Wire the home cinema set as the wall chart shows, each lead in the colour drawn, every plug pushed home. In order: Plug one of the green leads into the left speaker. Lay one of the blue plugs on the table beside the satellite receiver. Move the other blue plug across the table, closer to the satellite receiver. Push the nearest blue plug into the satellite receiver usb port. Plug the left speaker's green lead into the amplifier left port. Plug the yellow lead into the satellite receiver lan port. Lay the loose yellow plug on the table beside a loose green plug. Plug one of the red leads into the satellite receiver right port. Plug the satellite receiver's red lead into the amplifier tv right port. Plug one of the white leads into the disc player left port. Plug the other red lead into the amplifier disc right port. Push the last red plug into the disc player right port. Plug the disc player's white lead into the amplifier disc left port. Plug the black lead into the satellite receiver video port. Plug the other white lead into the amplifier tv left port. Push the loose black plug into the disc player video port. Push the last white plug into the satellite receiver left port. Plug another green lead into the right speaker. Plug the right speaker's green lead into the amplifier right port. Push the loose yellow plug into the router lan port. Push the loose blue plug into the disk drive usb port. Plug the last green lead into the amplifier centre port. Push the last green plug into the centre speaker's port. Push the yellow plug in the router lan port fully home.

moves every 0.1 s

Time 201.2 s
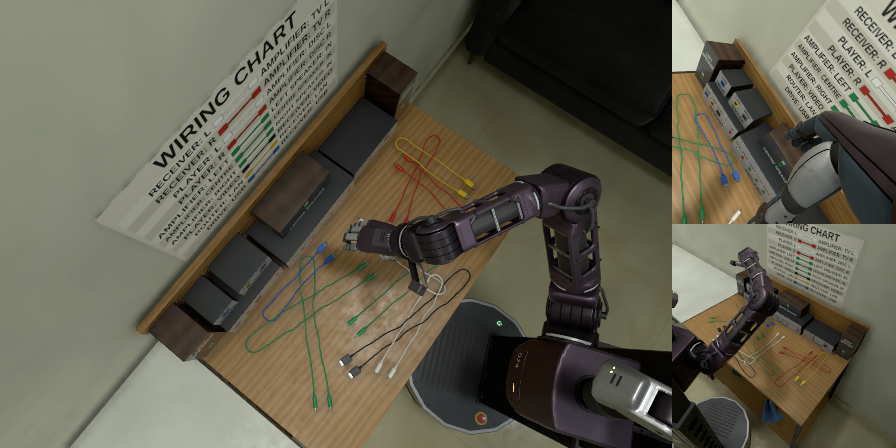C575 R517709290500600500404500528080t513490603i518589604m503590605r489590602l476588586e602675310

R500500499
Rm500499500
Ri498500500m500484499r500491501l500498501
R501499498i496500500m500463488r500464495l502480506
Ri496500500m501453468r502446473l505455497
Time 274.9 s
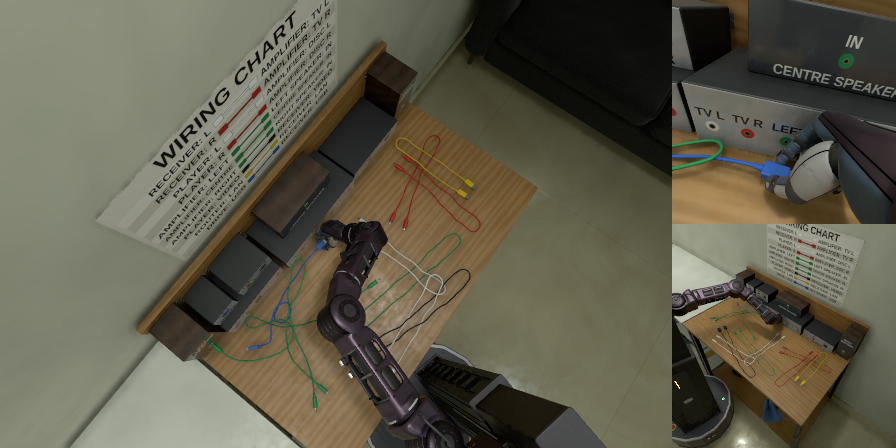C575 R489800313462587467434500575005t513527605i513553606m506537555r492534549l482533545e503731257

hold
hold
hold
R500490499t500508497i501493498
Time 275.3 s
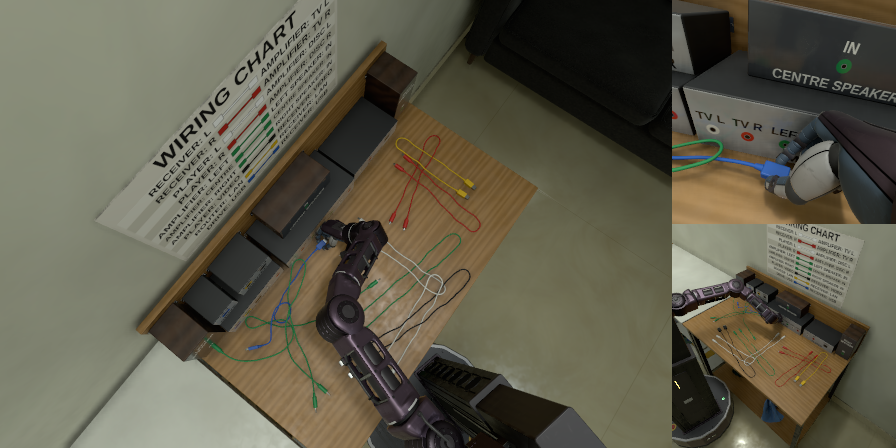C575 R489799313462586467434500575005t513527605i513552605m506537556r492535549l482534545e502731256

R499481497t500509497i501492498m500500499
R498482493500498500500i501491498r499501499l500501499
R500487490501497500500m500500498
R501489489500496500500t501508498
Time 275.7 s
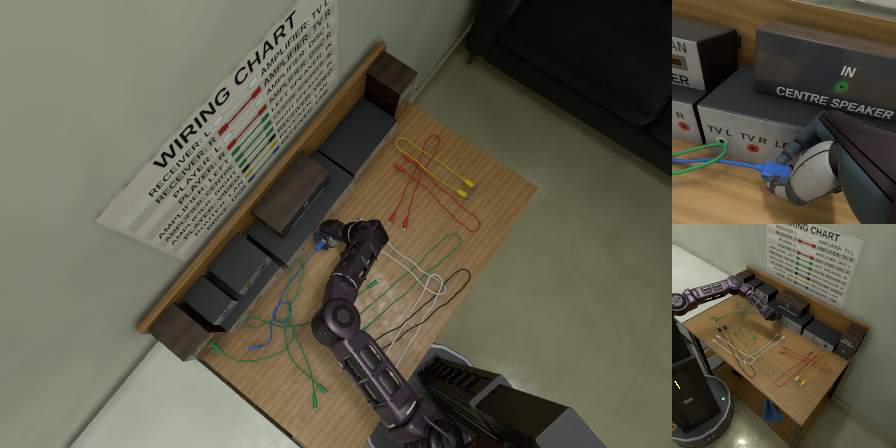C575 R489793310463587466433500574005t512527604i513552606m506537555r491536549l482535544e500727254

R500489488500496500500e504478501
R500489488500497500500e503479500
R500488480500494500500e501478497
R499487466500487500500e501471494
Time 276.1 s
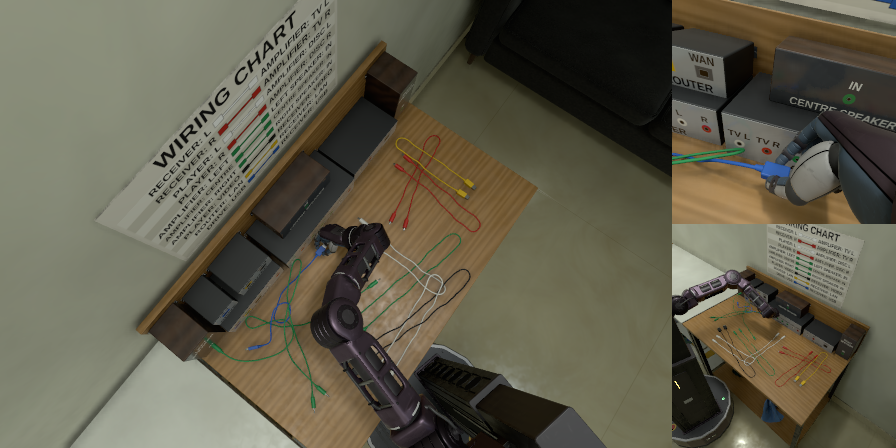C575 R489788305466587464428500569005t512527604i513552606m506537554r491536548l482535544e500717254

R498488457500483500500t501510497r500500499l500500499e502469493
R498489456499481500500t502512496i502489496m500501499e503471492
R496491458499481500500t502513496i502487496e502477492
R493492461499481500500t502515495i503485495
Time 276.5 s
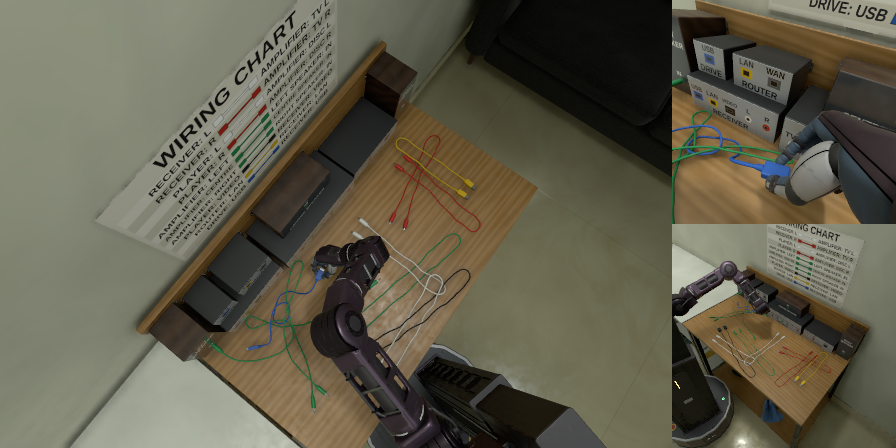C575 R489784287476587457412500548005t513527604i513552606m506538553r491536548l482535543e501704250

R490494463500481500500t502517494i503484494r500501499
R487495465500481500500t502518494i503482493
R484496467499481500500
R481498469499481500500
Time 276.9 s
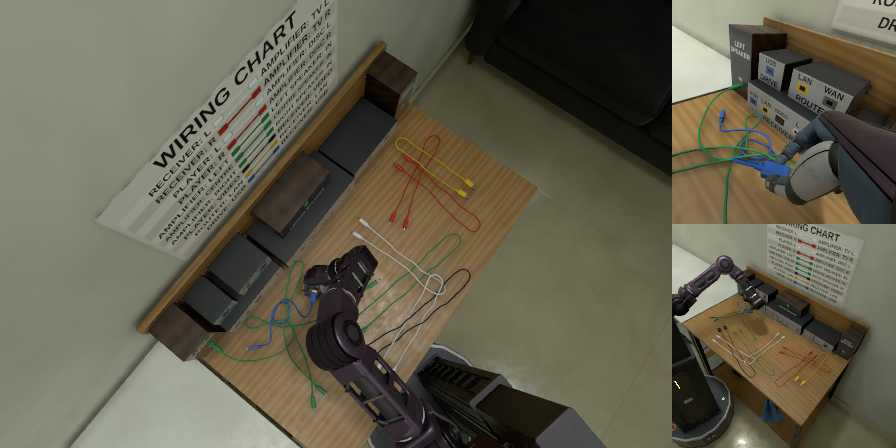C575 R484781272488587452403500523004t513528604i513552606m506538553r491536547l482535543e500698245

R479499470500481500500t502518493
R478499471500482500500
R478499472500482500500
R479500472500482500500
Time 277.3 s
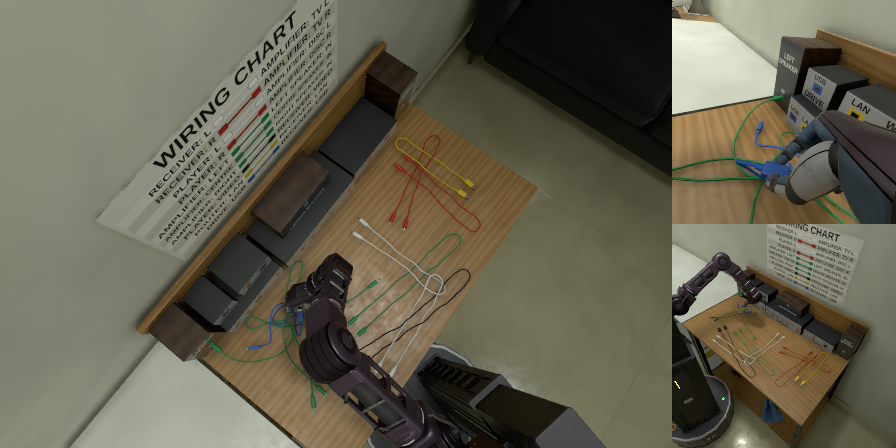C575 R475781259503587450400500495004t513528604i513552606m506538553r491536547l482535543e497696241

R479501471500482500500t501512496i502487495e496499494
R479503471500482500500t500507498i501492497
R480505470500482500500t501510497i502490497
R482508469500482500500t501512496i502488496
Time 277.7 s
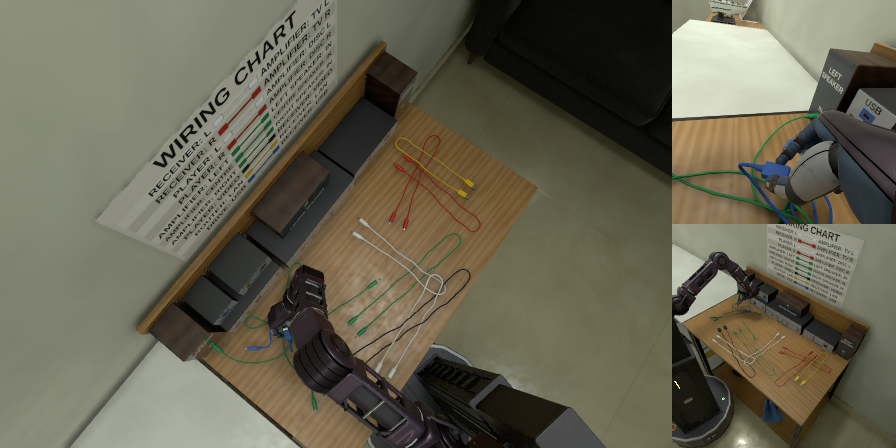C575 R466783247516587453405500468005t513527604i513552605m506538553r491536547l482535543e494696237

R483512468500482500500t501510497i501490497
R484516467499482500500t501512496i501488496
R484519466500482501500t501514496i502486496
R484521465500483501500t502515495i503484495
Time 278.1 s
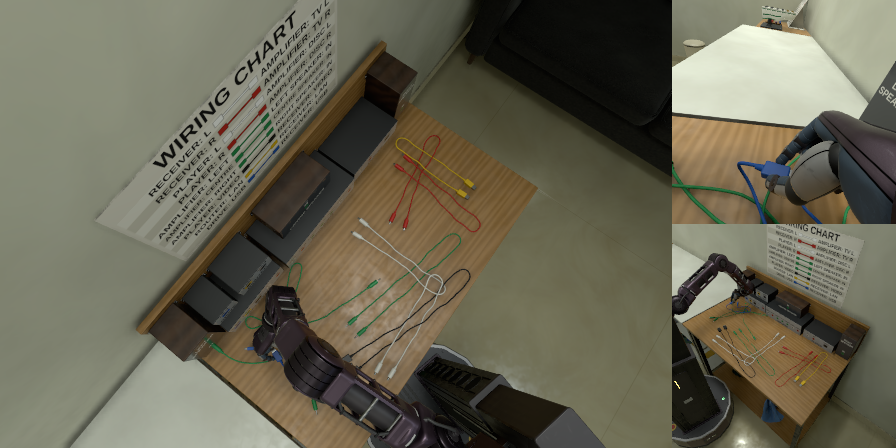C575 R459790233529587459418500443005t513528604i513552606m506538553r491536547l482535543e489701235

R485524464500484500500t502517494i503482494
R486526467500485500500i503481493
R490527476500489501500t502518494e492527502
R495525487500495501500
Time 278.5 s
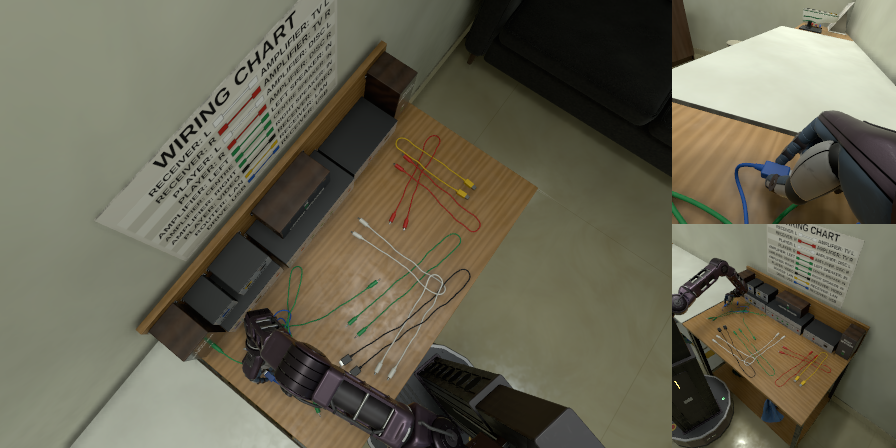C575 R453801220537586466432500427004t513528604i513552606m506538553r491536547l482535543e484711233

R499517496
R501507499
R501501499t501515495i503484494
Rt500509497i502489497
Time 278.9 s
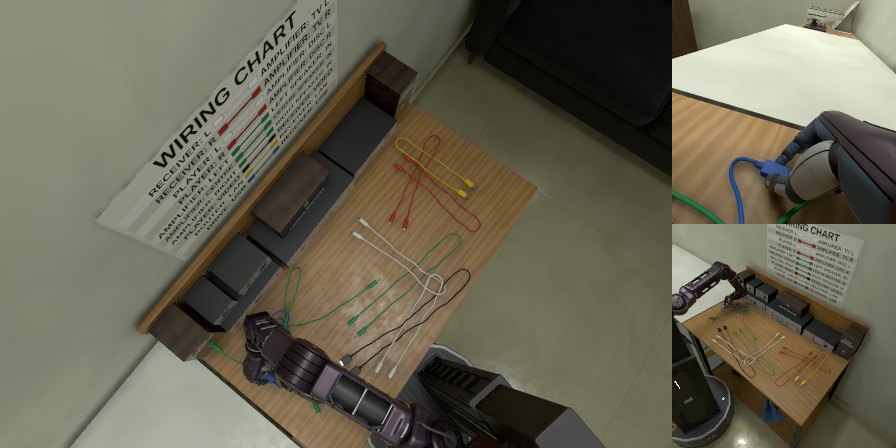C575 R453806219537587466433500426004t513528604i513552606m506538553r491536547l482535543e484716234

Rt500508497i502491497
Ri501491497
Rt500505499i500495499
Rt500501500i500499500
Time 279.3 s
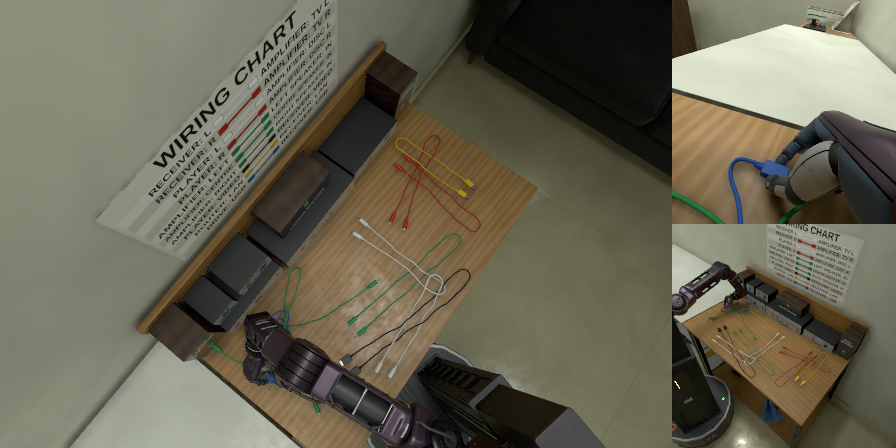C575 R453806219537587466433500426005t513527604i513552606m506538553r491536547l482535543e484716234

Rt500498500i500502500
Rt500496500i500504500
Rt500494500i500506500m500500502r500500501l500500501
Rt500494500i500505499m500499503r500498503
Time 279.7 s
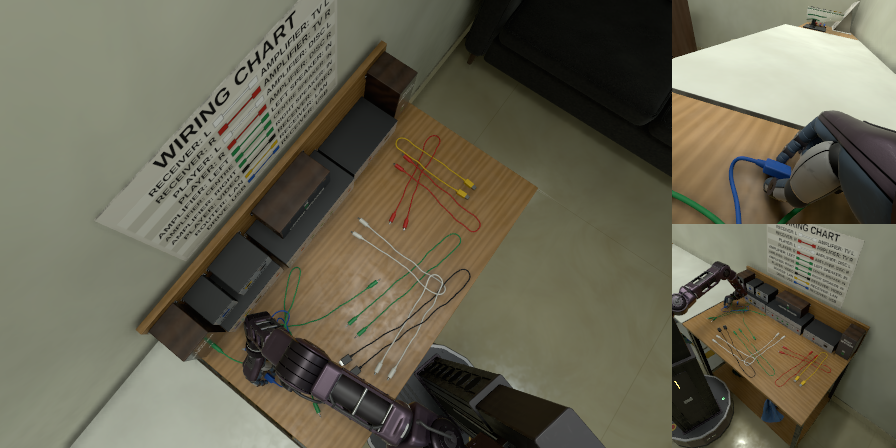C575 R453806219537587466433500426011t513523604i513556606m506538553r491536547l481535543e484716234

Rt500498500m500499506r500498506l501498504
Rm500499506r500499503l500499503
R501498499i500499500m500499506l501499504
R501494499r500500502l500499503
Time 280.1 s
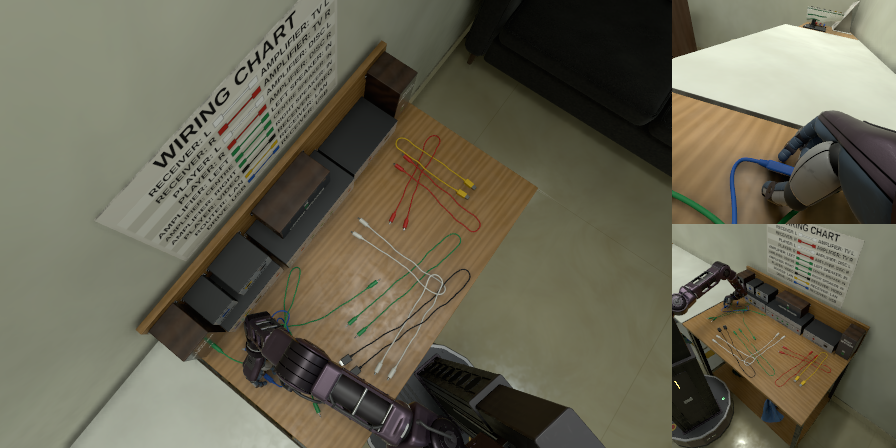C575 R453806219537587466433500426014t513521604i513559605m506537560r491535551l482533547e484715234

R500489499r500500502
R501485499
R501481499r500500502l501500501
R501477500
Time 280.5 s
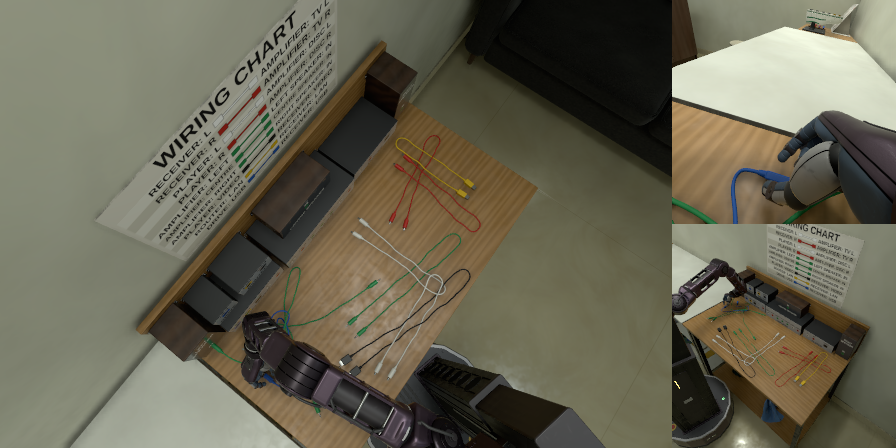C575 R453800219537587466433500426013t513521604i513558605m506536562r491535554l482532549e484710232

R501480500
R501490499r500499501
hold
hold
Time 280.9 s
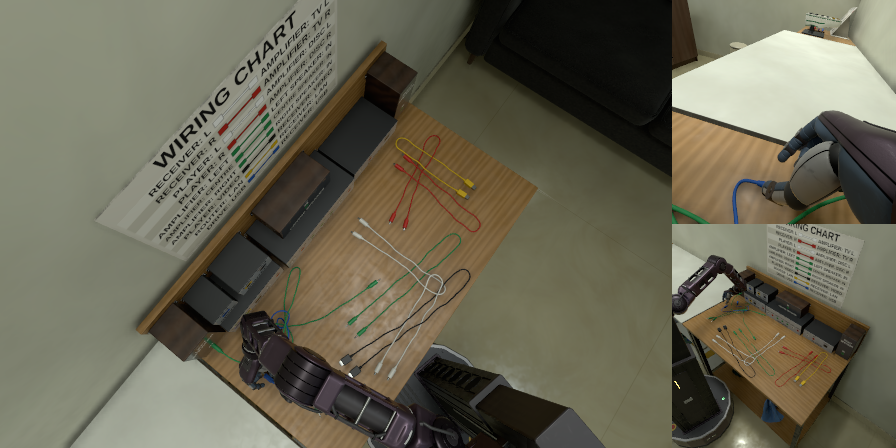C575 R453795219537587466433500426013t513521604i513558605m506536562r492534555l482533550e485706231

hold
R501492502500501500500t500504500i500496500
R501485505500503500500
R501487507500509500500t500501500i500499500
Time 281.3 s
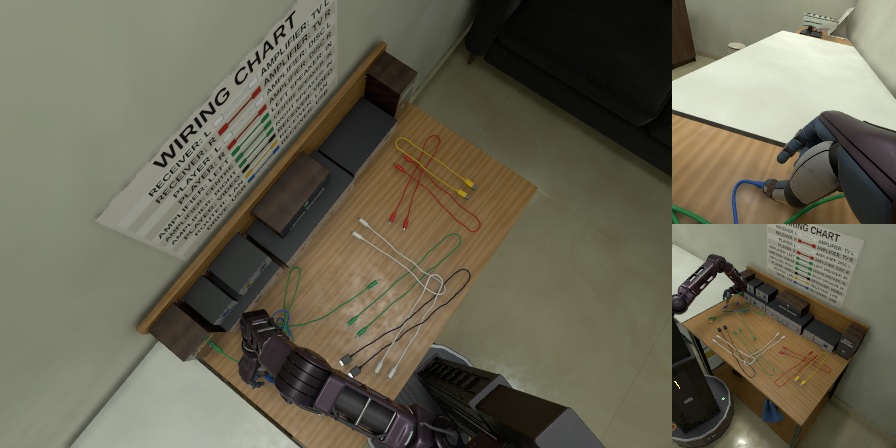C575 R453792220536587466431500427009t513524604i513555605m506536562r492534555l482533550e485704230

R502492508500515500500t500506499i501495499m499500499r500500499e509489507
R502495508500518500500t499500500i499500500m499501500r500501500e510489508
R502495508500519500500t500506498i500494498r500500499
R501496507500518500500t501511496i502488496m500500498r500500498l500500498
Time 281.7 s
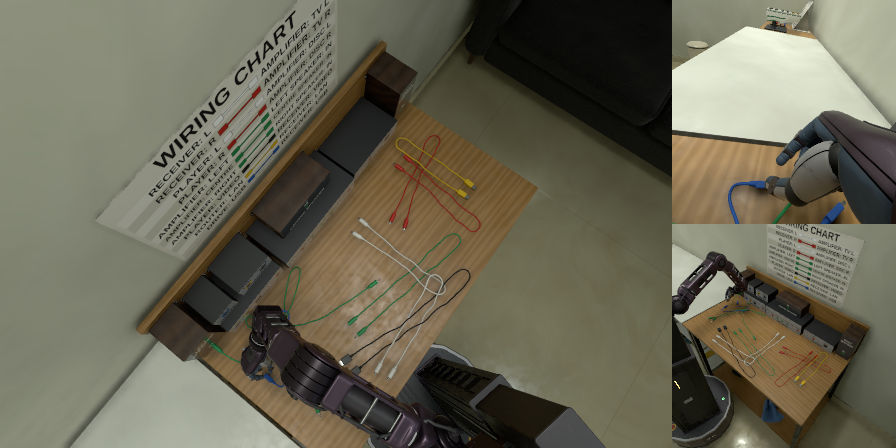C575 R453789224526587457415500447005t513527604i513553605m505537562r492534555l482533550e489699232

R501497507500518500500t500502500i500498500m500500501r500500501l500501500
R502497507500518500500t500505499i500496499m500500499r500500499l500501499e504492499
R502497506500518500500t499492503i498508503m500500502r500500501l500500501e501492494
R502497505501518500500r500500501e501493495
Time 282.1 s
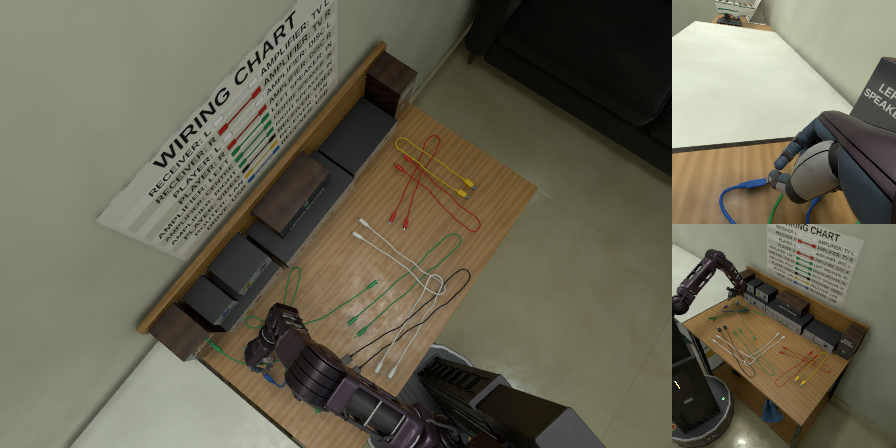C575 R453788227514586452404500472000t513532603i514548604m505537561r492534554l482533549e491695232

R502498505501518500500e500494495
R502498506500518500500t500497500e498496493
R501499506500518500500e499496494
R501499506500518500500
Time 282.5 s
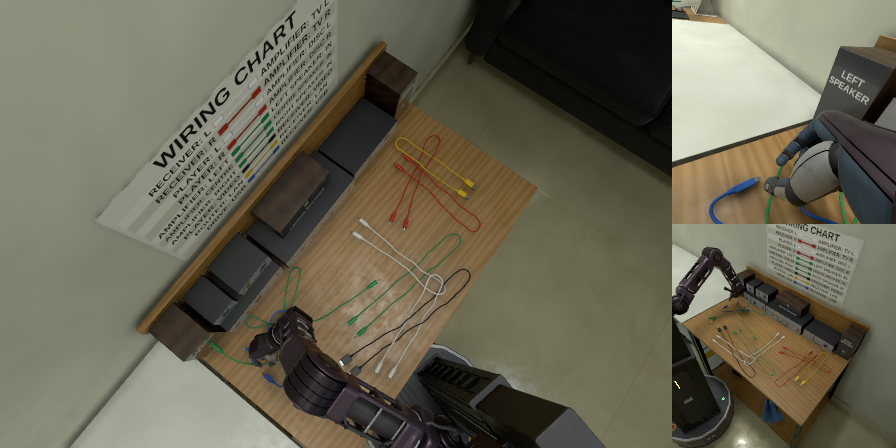C575 R453787230501587450400500499007t513525604i513553606m505537563r492534556l482533550e491692229

R502499505500518500500
R502499505500518500500e499496493
R502499505500518500500e495498488
R501500505500518500500e495499489
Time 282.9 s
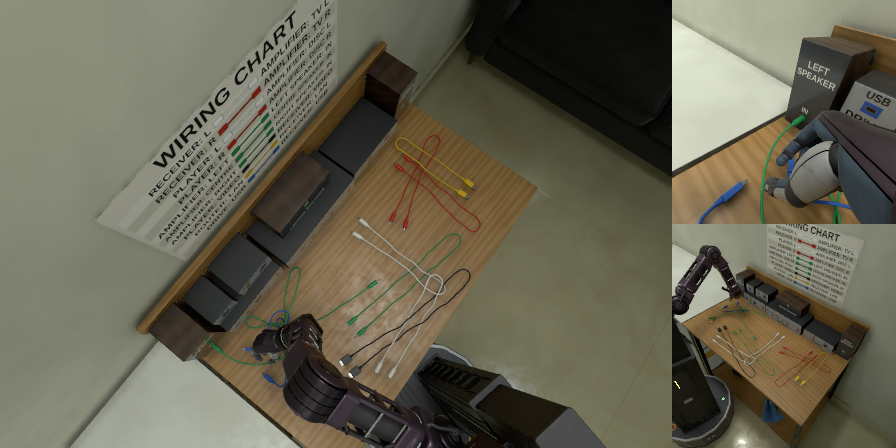C575 R453787233487586451403500526007t513525604i513553606m505537563r492534556l482533550e491690226

R501500504500518500500
R502500504500518500500
R502500505501518500500
R501501505501518500500
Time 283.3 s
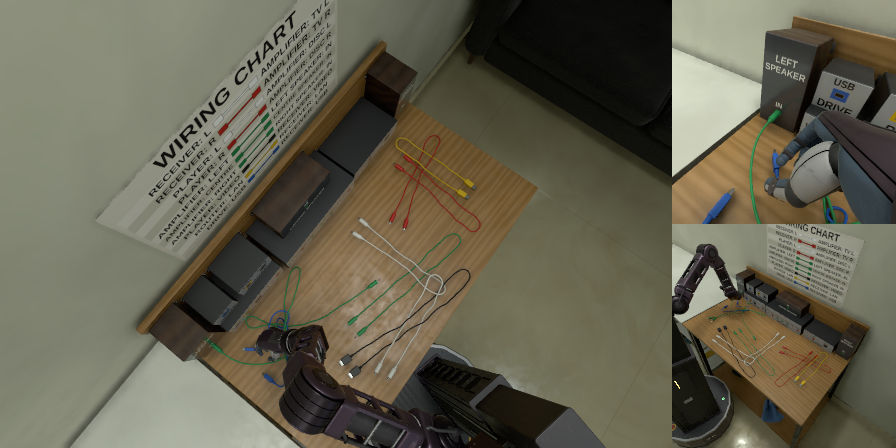C575 R453787235474587457414500551007t513525604i513553606m505537563r492534556l482533550e490688222

R501501505500518500500
R501501505500518500500
R501501504500518500500e496501491
R501502505500518500500e496501491
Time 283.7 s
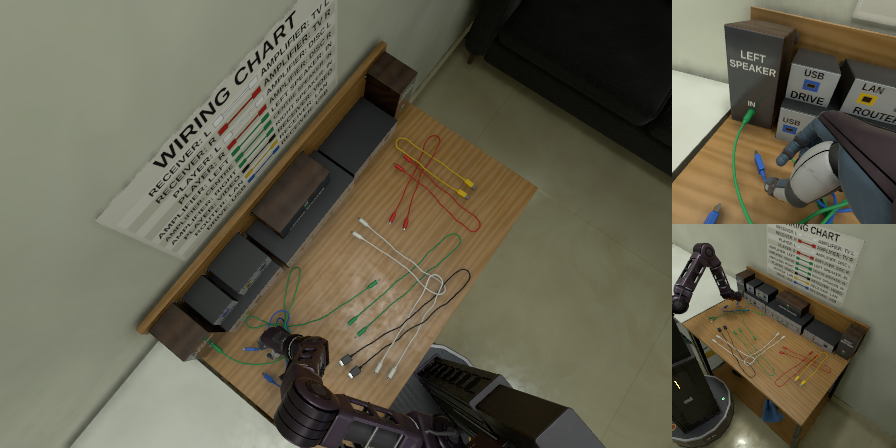C575 R453788238464586465431500572007t513525604i513553606m505537563r492534556l482533550e488688217

R501502505500518500500e494503488
R500503504500518500500e493504485
R499504504501518500500e492505484
R498505503501518500500
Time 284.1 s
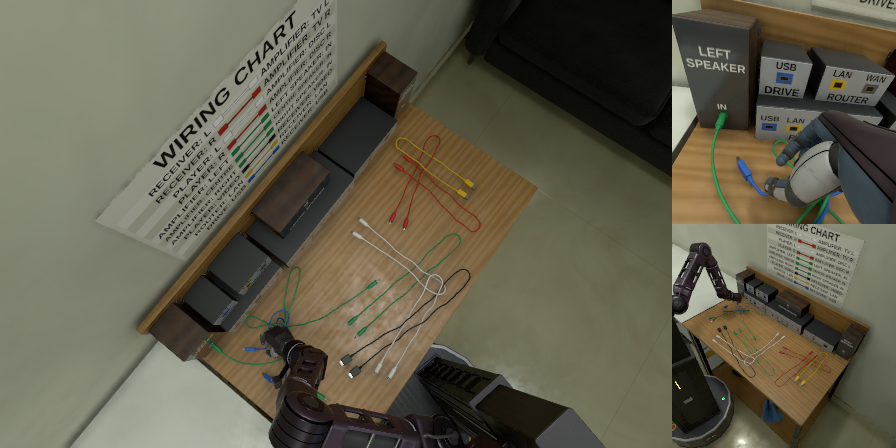C575 R453789241456587476453500588007t513525604i513553606m505537563r492534556l482533550e485690211

R498506502500518500500
R497507500500518500500
R496507498500517500500
R498505497500511500500
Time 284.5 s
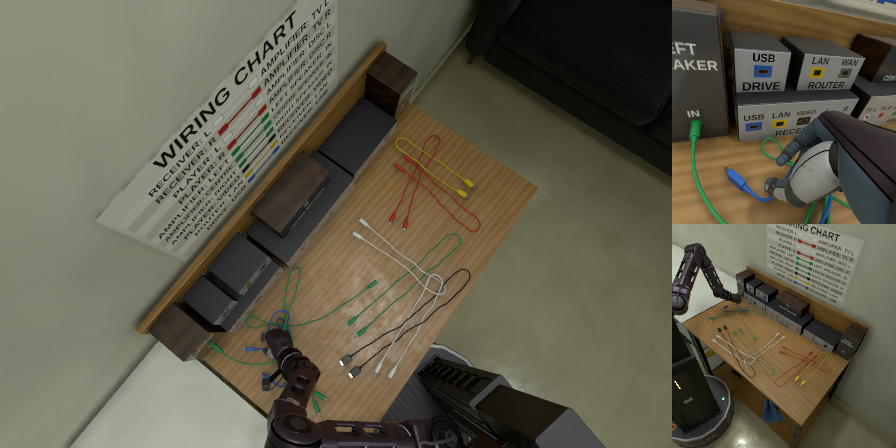C575 R451792242451587489478500598007t513525604i513553606m505537563r492534556l482533550e481694201

hold
hold
hold
hold
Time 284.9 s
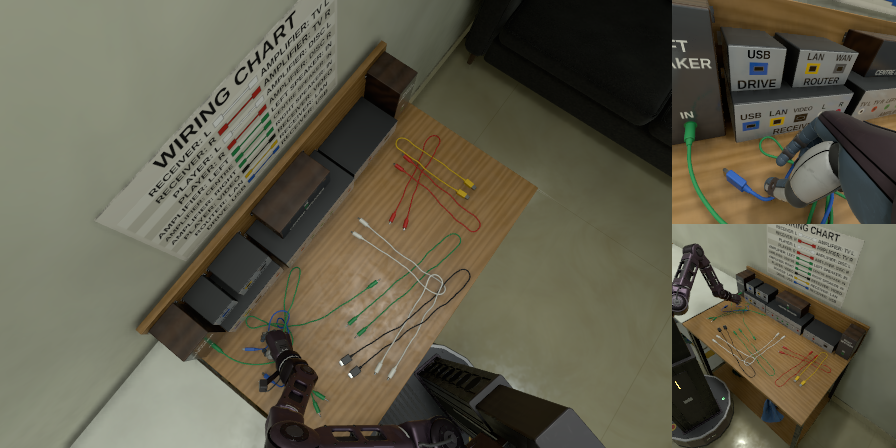C575 R451793241451587491482500598007t513525604i513553606m505537563r492534556l482533550e481695200

R489509496501505500500
R478519492501511500500e488525474
R475523491500512500500e489528472
R479522492499509500500
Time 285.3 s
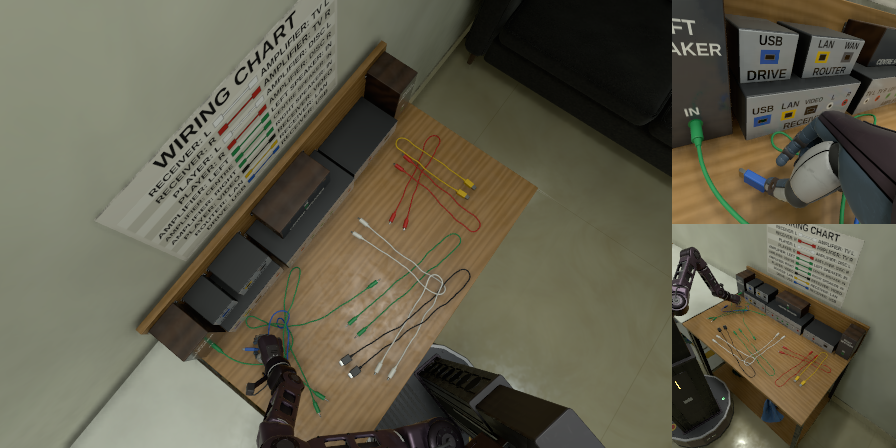C575 R443800239450587497494500600007t513525604i513553606m505537563r492534556l482533550e477703191

R488519495500505500500
R496516497
R500509499
hold
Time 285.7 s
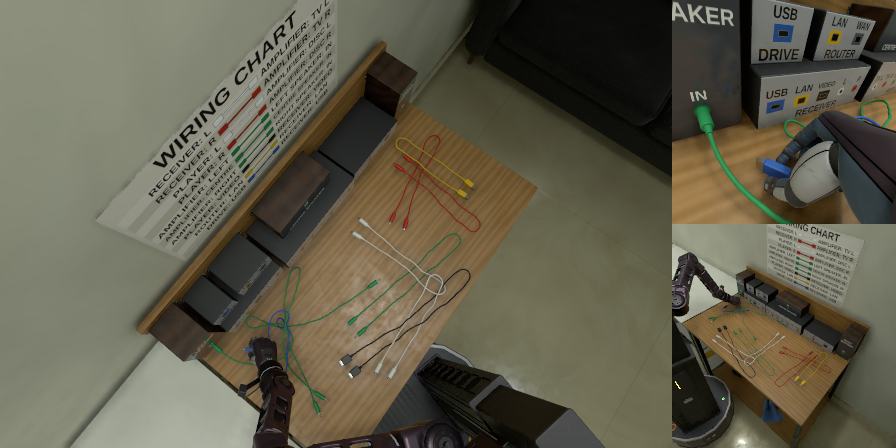C575 R440806238450586499498499600007t513525604i513553606m505537563r492534556l482533550e475711186

hold
R503502501
R506502502
Rt498500501
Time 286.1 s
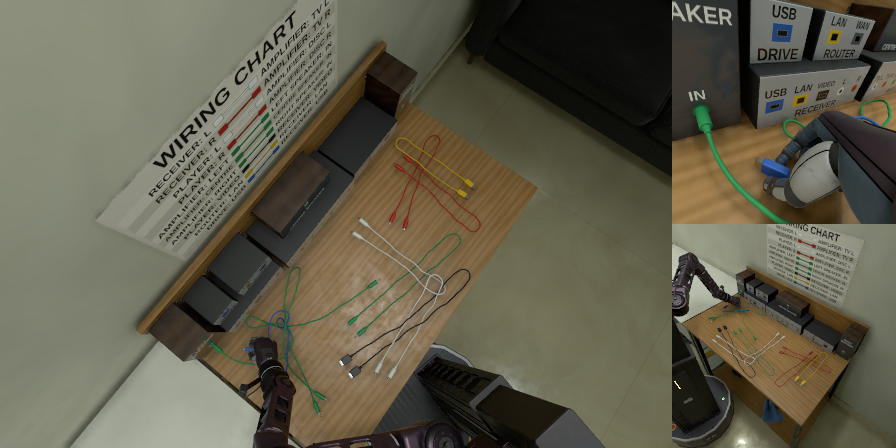C575 R440806238450586499498499600007t514525604i513552605m505537563r492534556l482533550e475711187

Ri499503500
hold
Rt496500500
Rt497507499i500497500
hold
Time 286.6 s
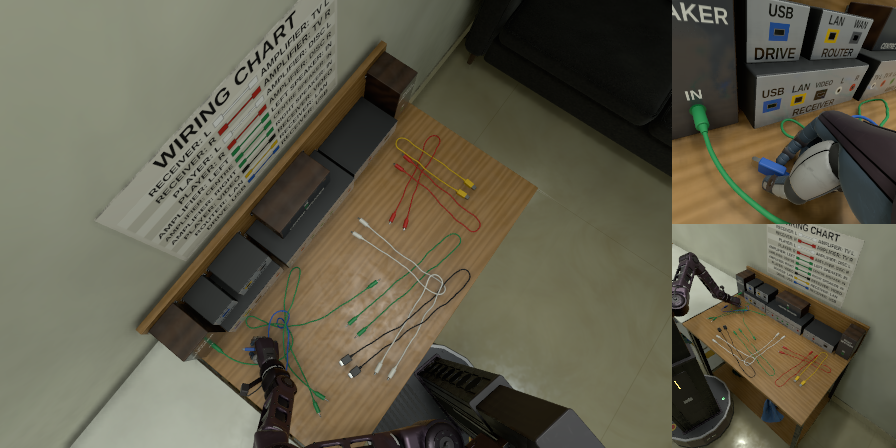C575 R441806238450586499498500600006t515526605i513553605m505537563r492534556l482533550e475710187

Ri500496500
Rt498506500i500495500
hold
Rt498501499i500498499
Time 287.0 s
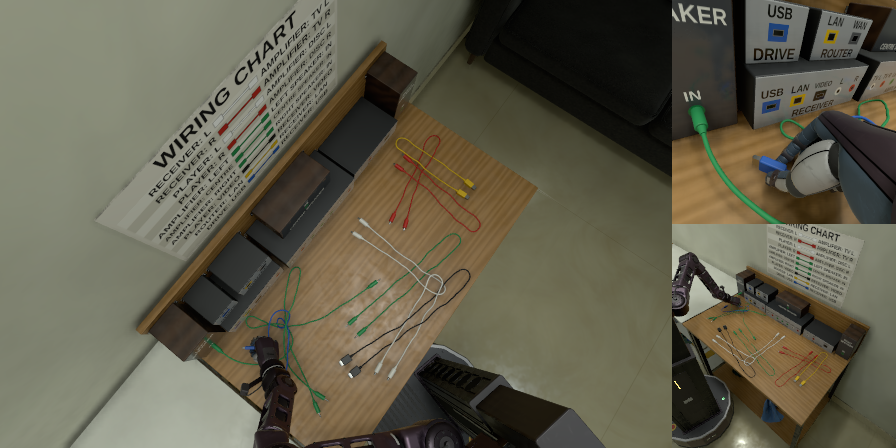C575 R441806239450586499498500600000t514531605i513550606m505537563r492534556l482533550e475710187

Rt499505498i501494498m500500499r500500499
Rt500509496i502489496m500500497r500500497l500500498
Rt500512495i502488495l501500498
R501499500i502489496m500500497
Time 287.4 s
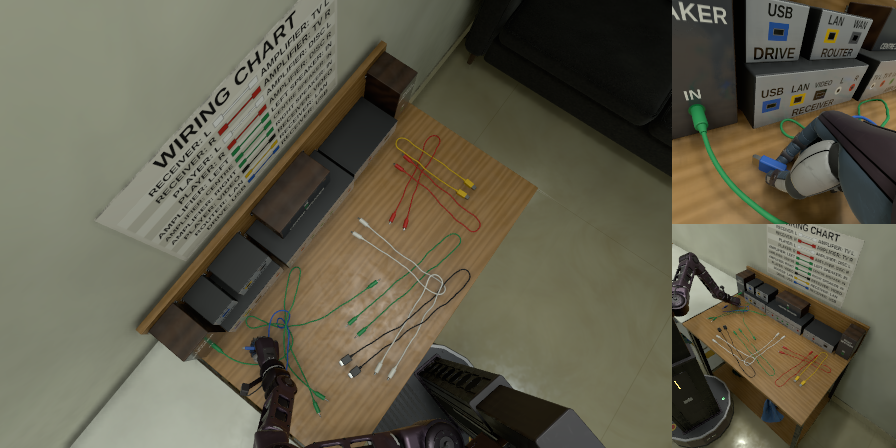C575 R441806239450586499498500600000t515532604i513549605m505537560r492534553l482533548e475711187

R501495500t499512496m500500497r500500498l501501498
R501490500500500500500t499511496i501491497r500500498
R502486500t499506498i500494498m500500497r500500498l500500498
R502485500t500505499i501495499r500500498l500500498
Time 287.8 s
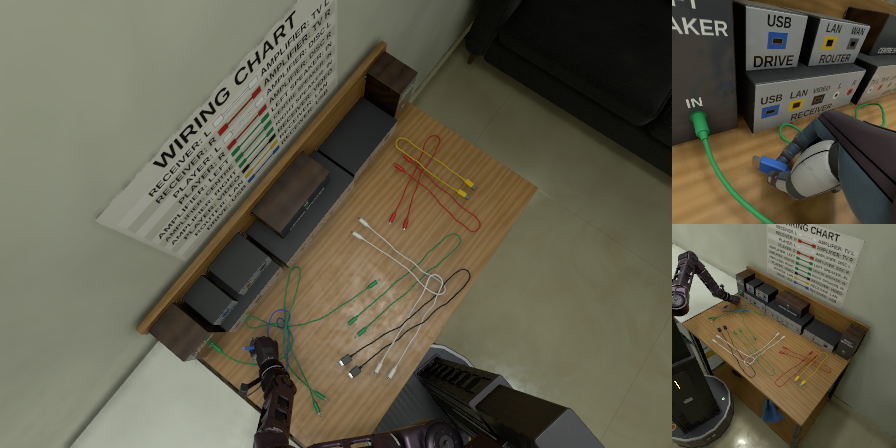C575 R441803239450587499498500600000t513532604i513549605m505537557r492534551l483534546e476707187

R501486500m500500498r500501498e504487503
R501491500l500501499
hold
hold
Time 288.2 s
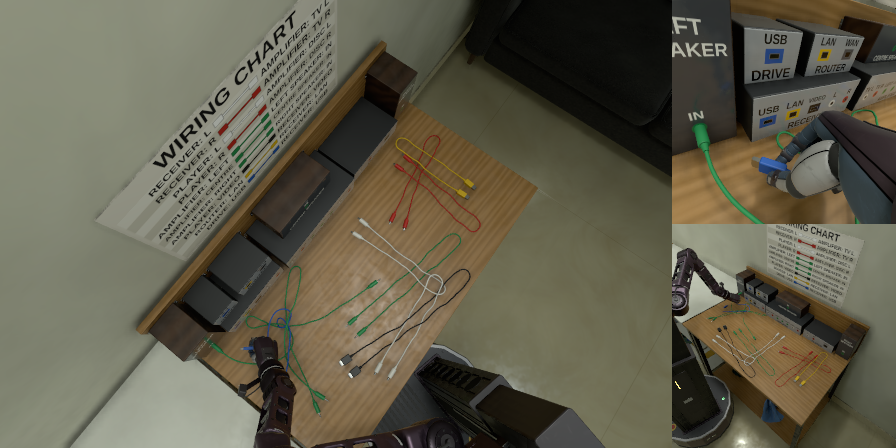C575 R441799239450587499498500600000t513532605i514549606m505537556r492535549l482534545e477704187

hold
R504493497497503497500
R507486496494506494500t501508497i501492497
R510485495491508492500m500500499r500501499
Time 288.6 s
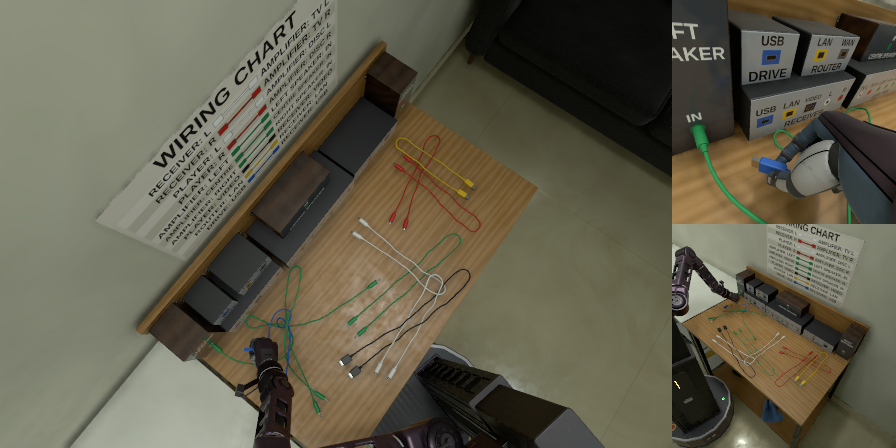C575 R443797238454589497502504600000t513532605i514549606m505537556r492535549l482534545e479700186

R511488494489509491500t501509497i501491497l500500499
R511490494487509491500t501510497i501491497m500501498
R511491495487509492500t502512496i502489496r499501499l500501499
R511491496486510493500t501509497i501490497
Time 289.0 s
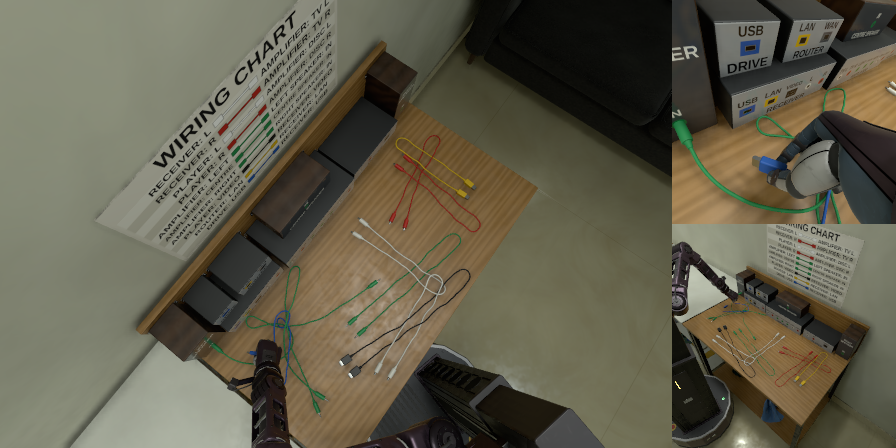C575 R448792235464592486517521596000t514532604i513549605m505538554r492536548l482534544e482693186

R510492496486510495500i501491497
R510493496485510496500
R511493496485509496500
R511493496485509497500
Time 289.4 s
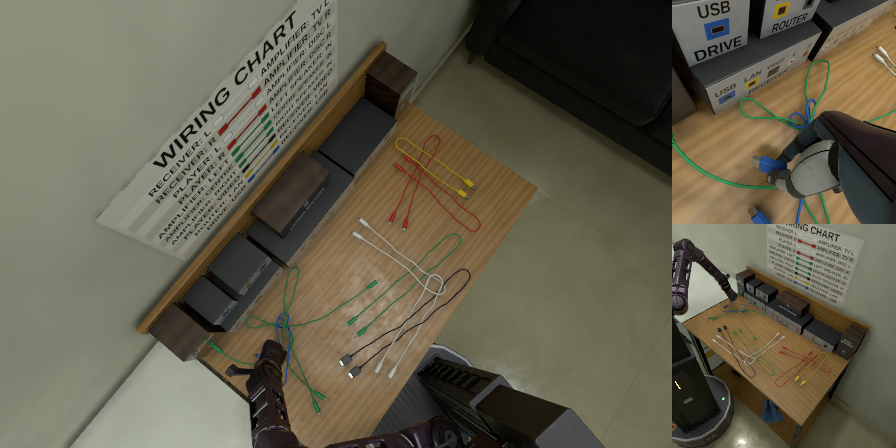C575 R452789233467590471533540586000t514532604i513549606m505538554r491536548l482535543e485687192

R510493496485510499500
R510494497485510500500
R510495499485509501500
R508499502485509502500
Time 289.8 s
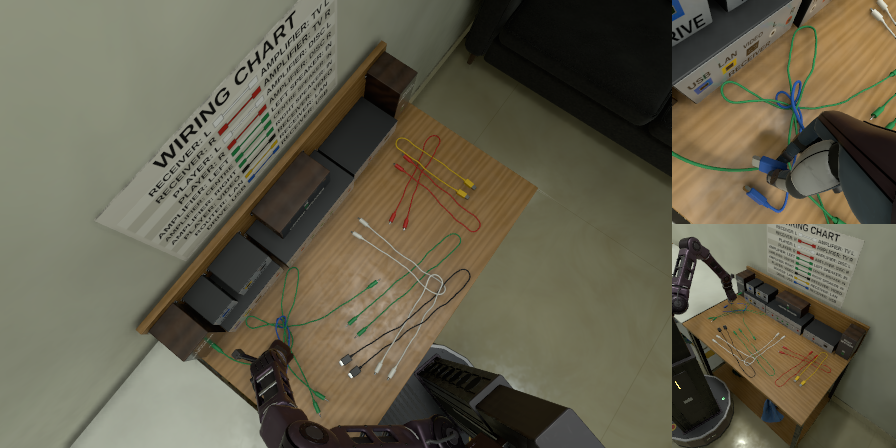C575 R456786232462582457544557569000t514532604i513549606m505538554r491536548l482535543e489682204

R504503506485510504500e507501538
R499506508485510505500
R497507507486509506500
R496508507487509507500
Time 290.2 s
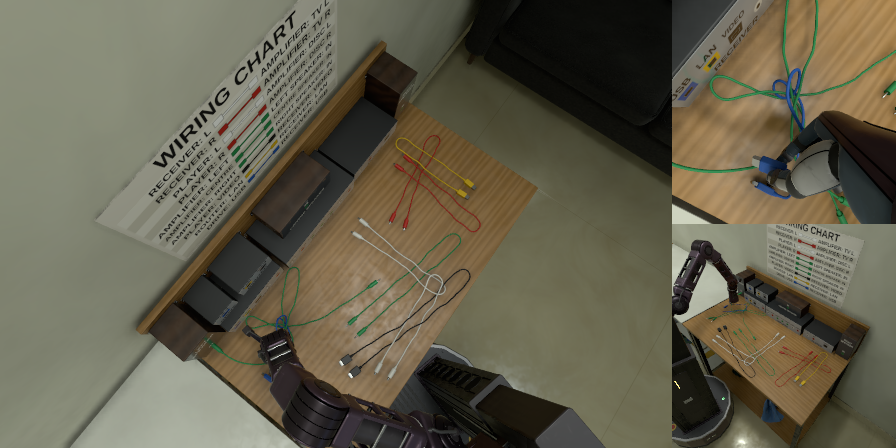C575 R455788234450568446548574547000t514532604i513549606m505538554r491536548l482535543e493684221

R496508507487509508500e510513537
R496508507487510509500e510515534
R495508507488510509500e510516531
R495509507489510510500e511517531
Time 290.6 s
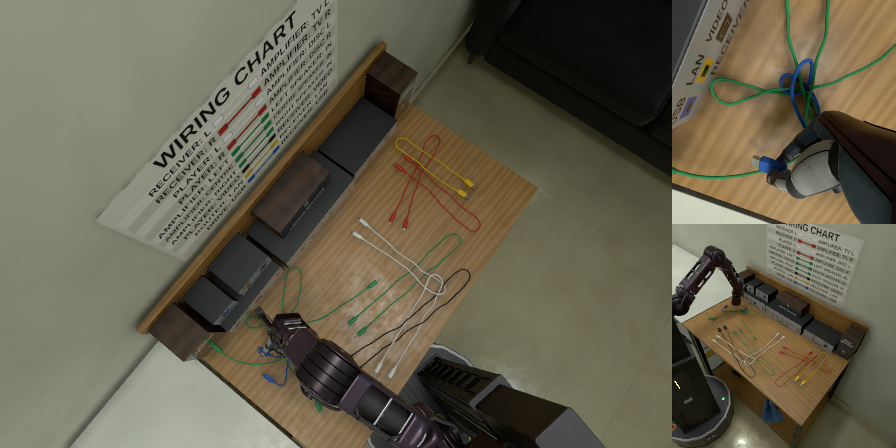C575 R452792237434550443544586525000t514532604i513549606m505538554r491536548l482535543e497690236

R495509506490510512500t502509497i502490497e510518528
R494509506491510513500t501508497i501491497e506520522
R493509506492509513500t500510496i502489496r500500499e501520515
R493509507493510513500t500512496i502487496e498522512
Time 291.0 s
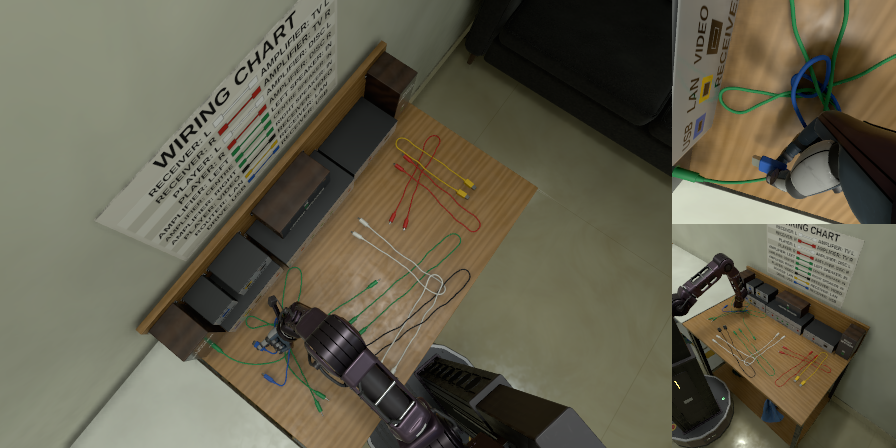C575 R449795241420528448529595507000t514532604i513549605m505538554r491536548l482535543e500698245

R492510508494510514500t500514495i502486495m500500499e498523511
R490510509495510515500t501516494i503484494e497526510
R488509510496509514500t501518493i503482492e496526508
R486508512498506509500e495521504
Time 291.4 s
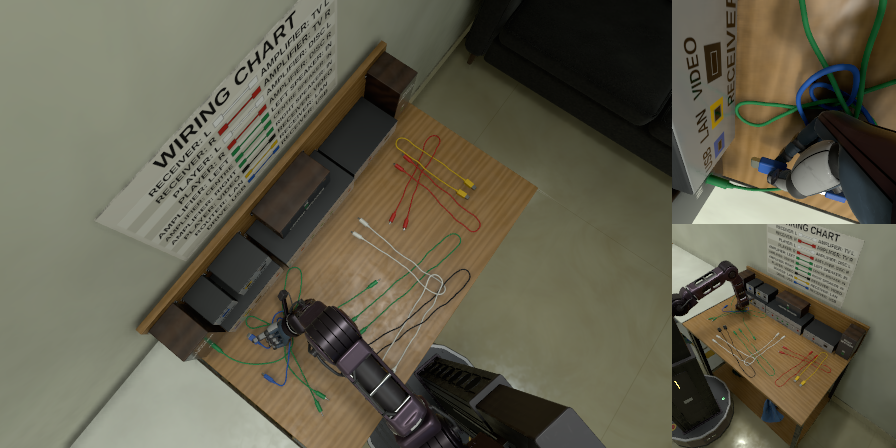C575 R444799245409507459509600496000t513533604i517549606m505538553r491536547l482535543e498708249

R485506512500503504500l500500499e494516500
R491503507t504514495i494487495
R497501502t506512495i493490495
Rt508512495i495488494
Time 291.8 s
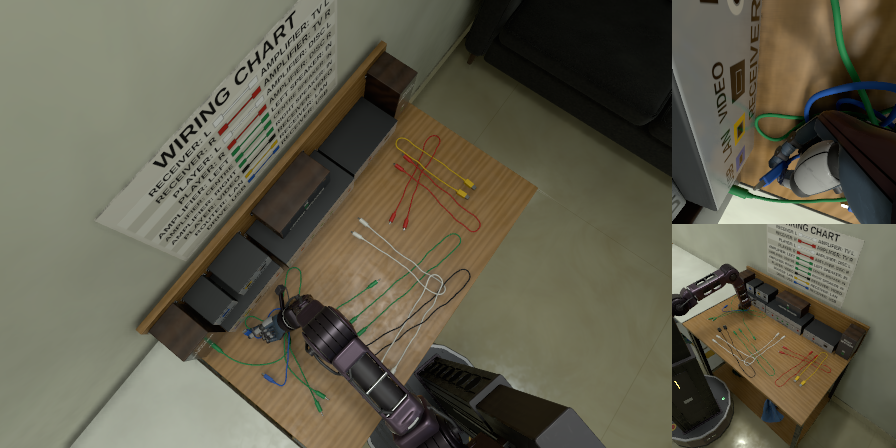C575 R440800249408503461505600496000t504538602i517545605m505538553r491536547l481535542e497712249

Rt511514495i500484492
Rt512515495
hold
hold
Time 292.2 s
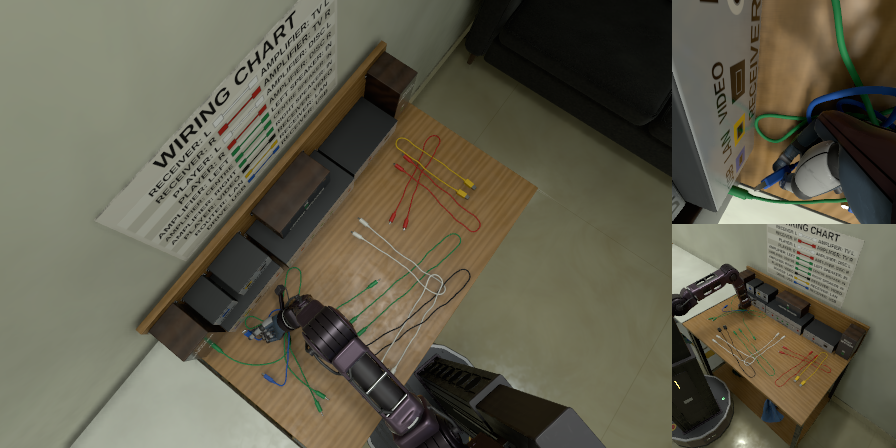C575 R440800249408504461506600496000t501536602i514544604m505538553r491536547l481535542e497712249

hold
hold
hold
hold
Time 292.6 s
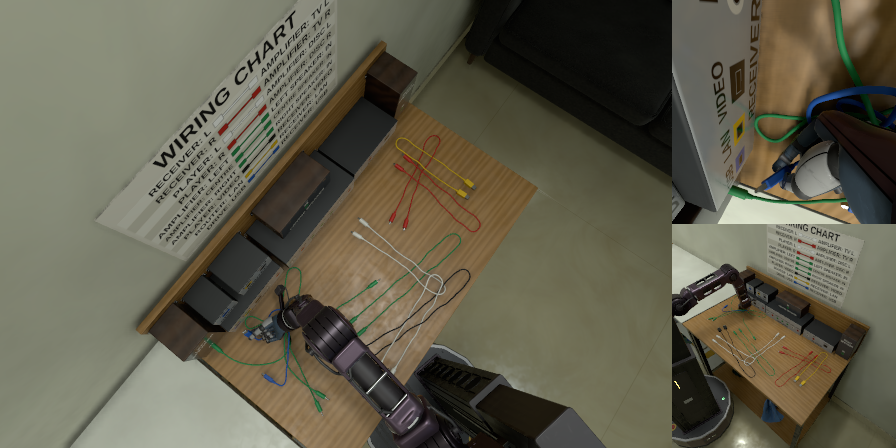C575 R440800249408504461506600496000t501536602i514543604m505538553r491536547l481535542e497712249

Rt513514496i502489495
Rt513512497i502490496
Rt513511497i502491496
Rt513511498i501492497
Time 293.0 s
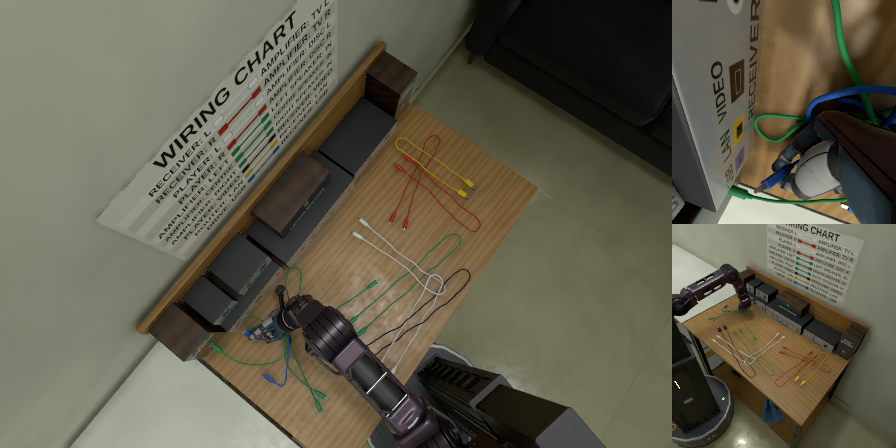C575 R440800249408504461506600496000t501535602i515543604m505538553r491536547l481535542e497712249

Rt512507499i500496498
Rt511504501i499499500m500500501r500500501l501500501
Rm500499502r500499502l501499502
Rm500499503
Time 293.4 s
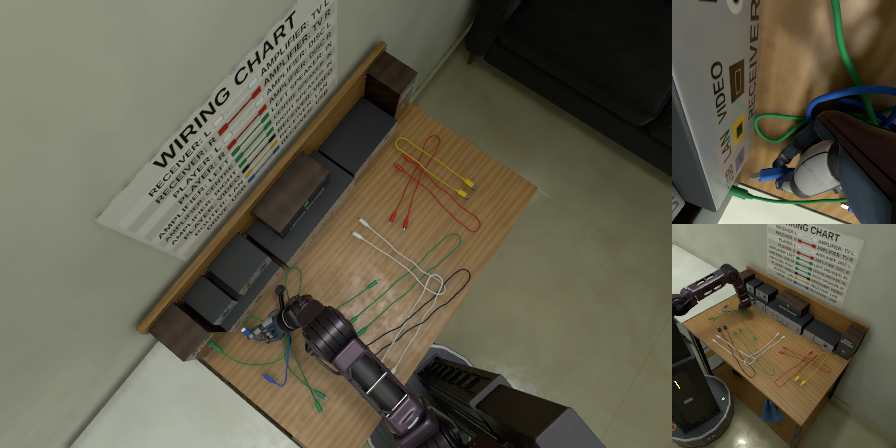C575 R440800249408504461506600496000t505533604i514547606m505538553r491536548l482535543e497712249

Ri500494498r500499502l500499502
Rt507509498i501492498
Rt506510497i501491497
Rt505509498i501492498
